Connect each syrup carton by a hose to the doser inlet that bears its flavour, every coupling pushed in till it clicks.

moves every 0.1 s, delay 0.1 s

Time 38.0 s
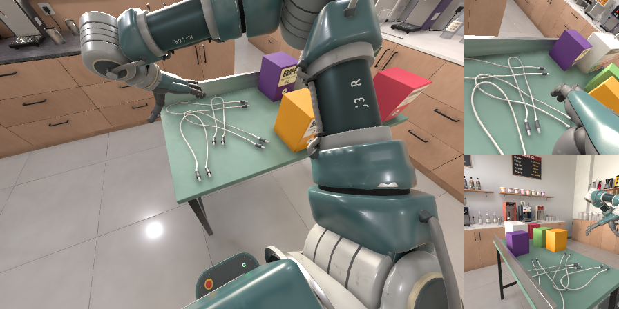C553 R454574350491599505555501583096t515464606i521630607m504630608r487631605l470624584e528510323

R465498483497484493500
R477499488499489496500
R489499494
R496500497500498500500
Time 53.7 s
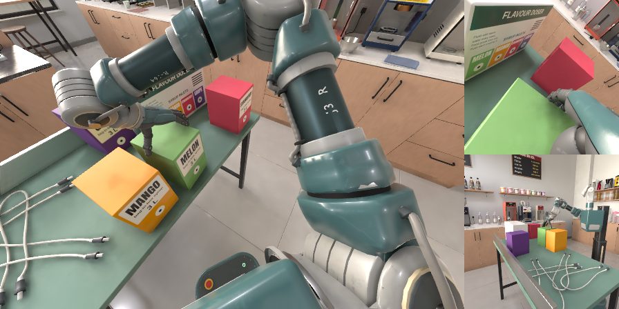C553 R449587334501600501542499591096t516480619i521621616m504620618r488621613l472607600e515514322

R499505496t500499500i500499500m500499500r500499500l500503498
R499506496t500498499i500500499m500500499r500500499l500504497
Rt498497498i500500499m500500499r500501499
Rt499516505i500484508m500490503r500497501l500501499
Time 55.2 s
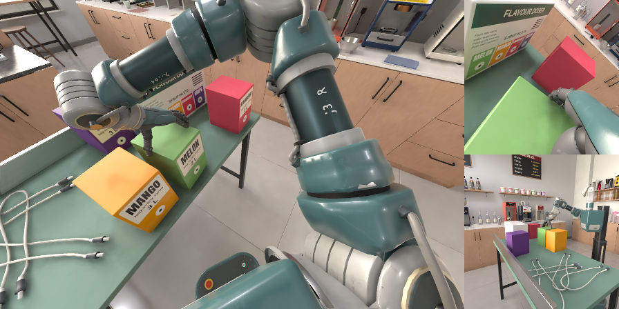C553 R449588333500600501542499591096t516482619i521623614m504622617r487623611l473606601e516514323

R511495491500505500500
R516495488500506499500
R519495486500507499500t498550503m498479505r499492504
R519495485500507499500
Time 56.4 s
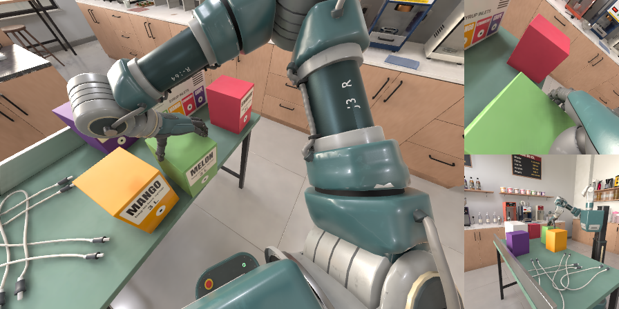C553 R464586325499600500558500581096t525483620i523623614m506622617r488622612l473607601e525510322

R503508495
R503508495t496539505i498474510m499485504r500495502
R504508494t497513504i499492505m499495502r500498501l500501500
Rt498499500i499500500m500501500r500501500
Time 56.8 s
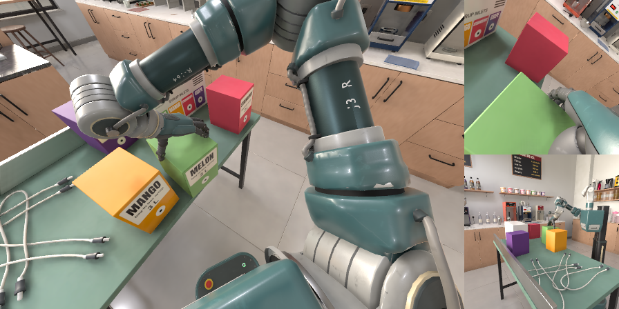C553 R464587325499600501560500580096t527483620i523624614m506622617r489622612l473607600e524510322

Rt496498500i499500499m499501499r499501499l500501499
Rt499497499i498500499m499501498r499502498l500502498
Rt500498499i499501499m500502498r500503497l500503498
Rt496495497i499504496m500505495r500506495l500507495
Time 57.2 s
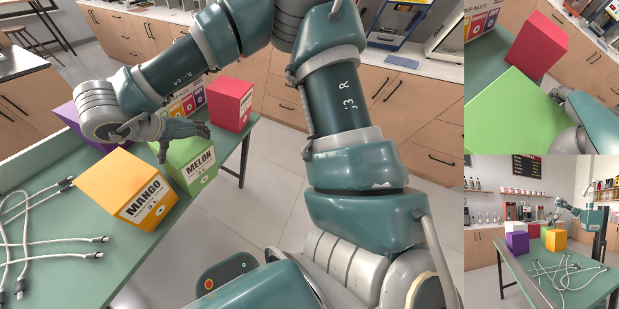C553 R465588324500600500559500580096t528479618i523626612m506624616r488623611l473608600e523511323

Rt491488490i499506493m499508492r500507494l499511491
Rt489486488i499504495m498505493l498513488
Rt492490491i499501498m498502496
Rt497495495i499499501r499501499l498505494
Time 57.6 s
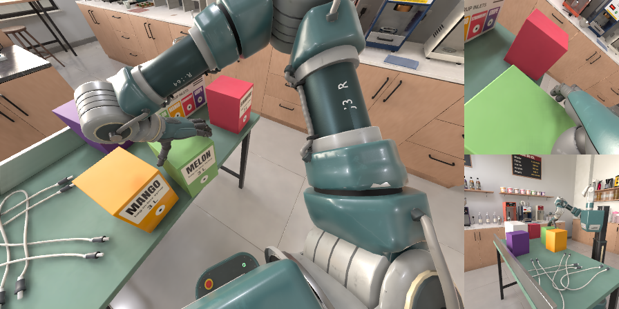C553 R465589324500600500560500580096t518469612i522631606m505631609r488630605l471619591e523511323

Rl499503496
Ri500499501
Rt500499499
hold
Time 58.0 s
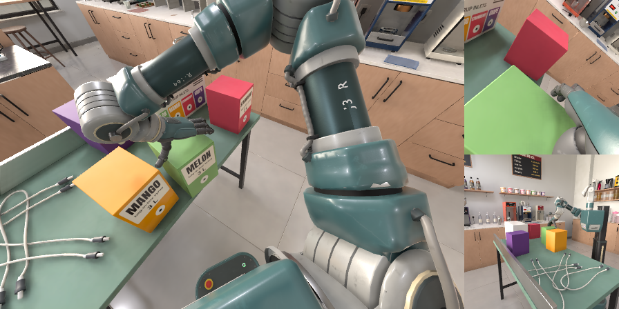C553 R465589324500600500560500580096t515464607i521630607m504630608r487631604l469625583e523511323

hold
R500493499
R500485499
R499474498e506479486
R499468498e507474482
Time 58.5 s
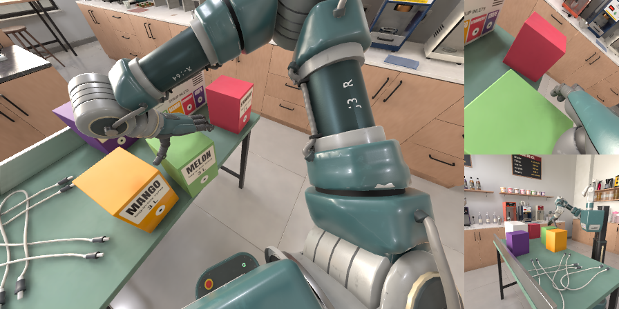C553 R465585324500600500560500580096t516464606i521630607m504630608r487631604l469625583e524510322

R499470498e507480486
R500479499
R499489500
hold
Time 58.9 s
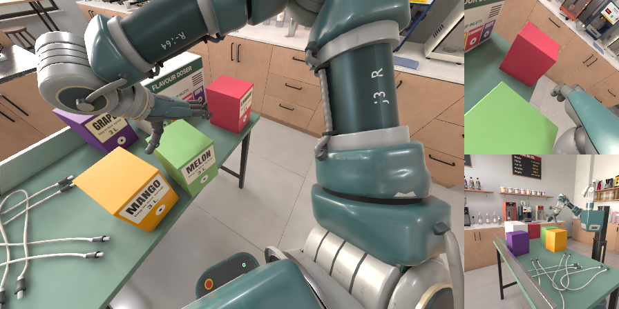C553 R465574325500600500560500580096t516464606i521630607m504631608r487631604l469625583e527502317

hold
hold
R503500505500499500500
R507500515
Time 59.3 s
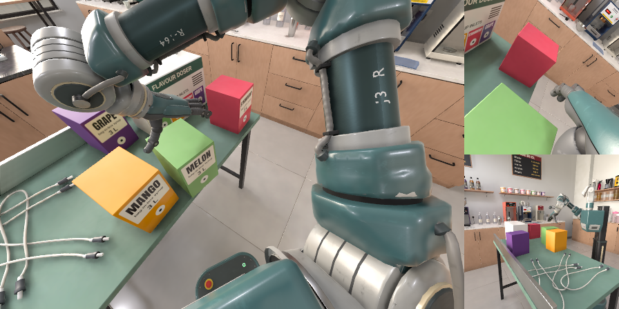C553 R465573325500600500559500580096t516464606i521630607m504630608r487631604l469625583e527501316

R512500529500498500500
R515499539
R518499547501498500500
R520499551501497500500
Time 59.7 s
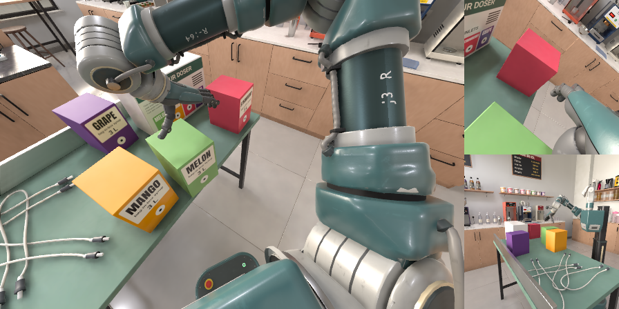C553 R470573338500600500557500582096t516464606i521630607m504630608r487631604l469625583e534504319

R521499553500497500500e525510506
R521499553500497500500
R520498553501497500500
R521499553501497500500
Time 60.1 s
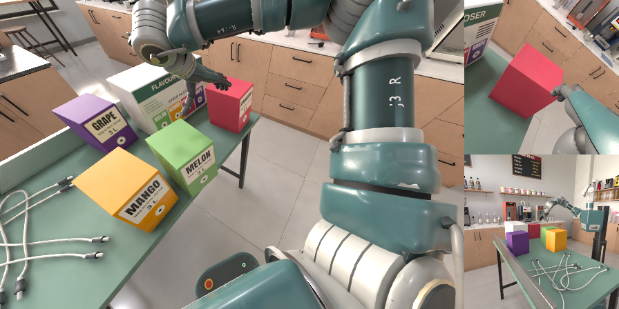C553 R479573361500600499554501584096t516464606i521630607m504631608r487631604l469625583e544508322

R521498553
R521498553501498500500
R520498553501497500500
R520499552501497501500
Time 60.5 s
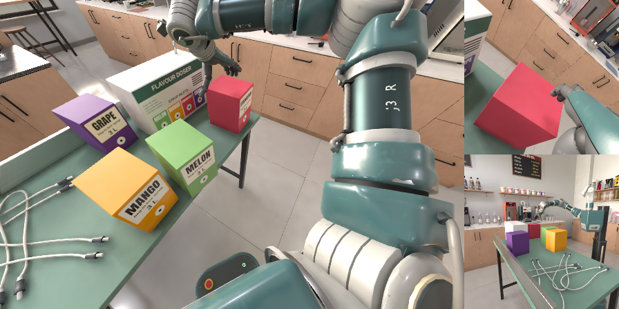C553 R488572383501600499551500586096t516464606i521630607m504631608r487631604l469625583e549514325

R518501547501497501500
R514503539
R509504526501499500500
R504504514
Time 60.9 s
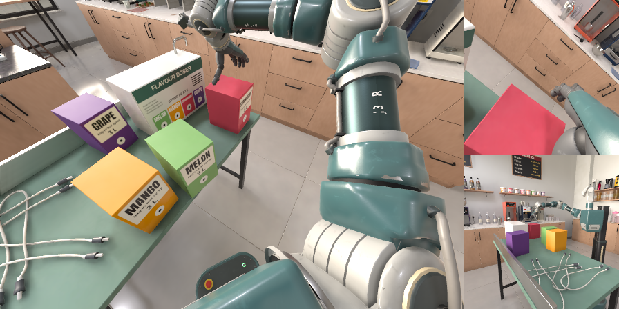C553 R495573402500600499548501588096t516464606i521630607m504631608r487631604l469625583e549520327

R501503505
hold
hold
hold
hold
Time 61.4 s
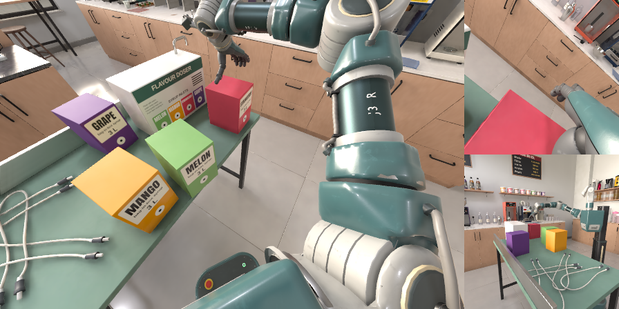C553 R496575405500600500547500588096t516464606i521630607m504631608r487631604l469625583e548521328

hold
R499498498
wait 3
R500507498
R500515498
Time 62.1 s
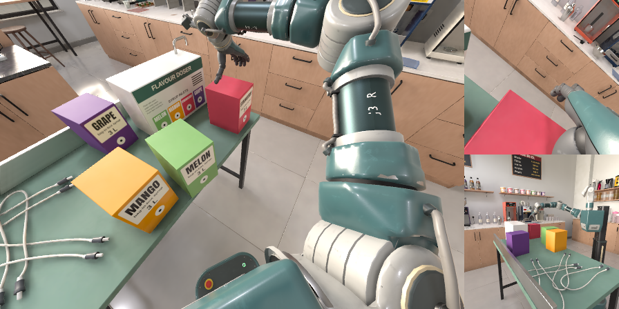C553 R496575405500600500547500588096t516464606i521630607m504631608r487631604l469625583e548521328

R501521498e500506503
R501522497
R500520497
R500516498
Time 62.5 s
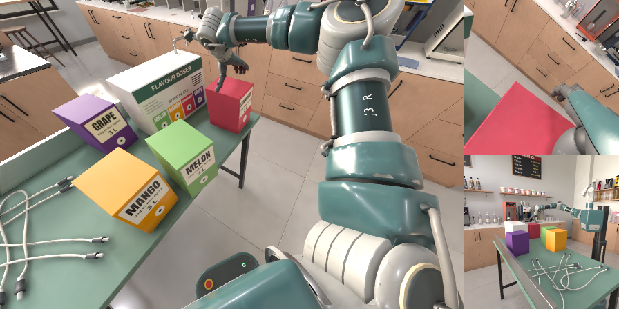C553 R496583404500600500547500588096t516464606i521630607m504631608r487631604l469625583e549523329

R500511499
R500508498
R500504498
hold
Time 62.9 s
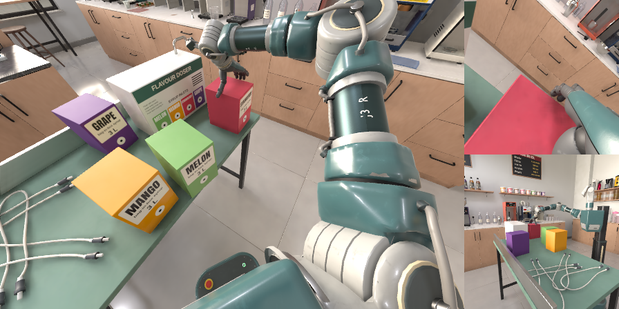C553 R496588404500600500547500588096t516464606i521630607m504631608r487631604l469625583e549525330

hold
Rt500505505i500493505m500494505r500494505l501496505
Rt500511510i500488510m500489510r500488510l502491510
Rt500512509i500488510m500489510r500488510l502491510
Rt500510507i499500500m500488509r500488509l502492508
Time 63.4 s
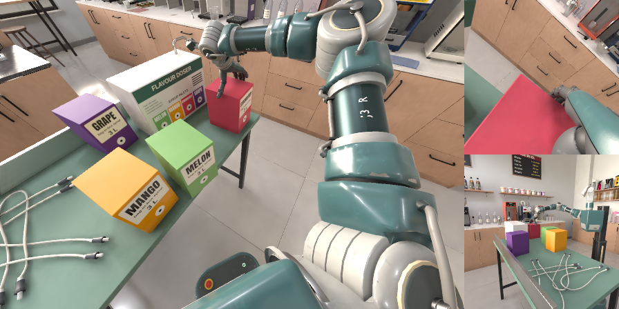C553 R497588405500600500548500588096t515470613i521625612m504624614r487624611l471619590e549526330

Rt500505503i499498500m500499500r500499501l501495505
Rt500511506i499487505m500495500r500495502
R498502497500501500500t500527510i500477510m500489501r500492503
Rt502542510i500469510m500483503r501490504
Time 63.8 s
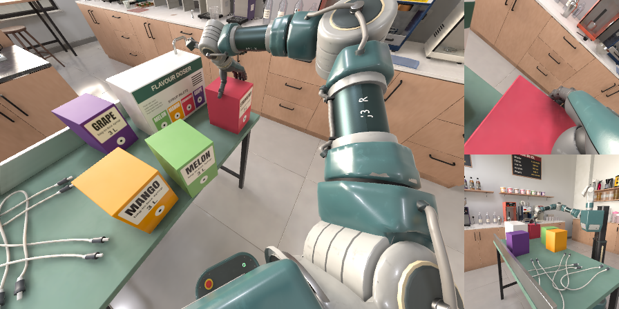C553 R497588405500600501548499588096t516476617i521622613m504622616r487622613l472613596e549525330

Rt502542510
R498502496t503545509i499468510m500482505l500497502
Rt502544509r500491503
hold
Rm500481504
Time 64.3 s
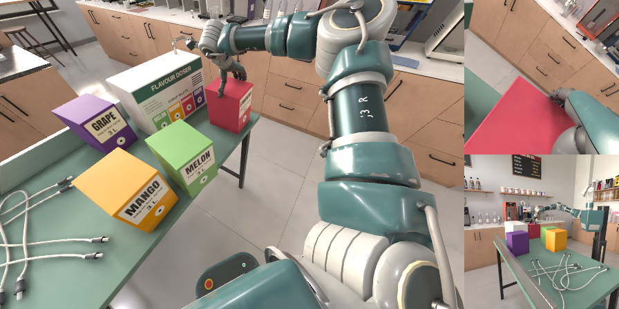C553 R496588405500600501548499588096t516479618i521621615m504621617r487621613l472610598e549525330

R498501497499500500500
R498499497
R498497495t501541508i500466510
R497495491
R496494486
R494494479500501500500
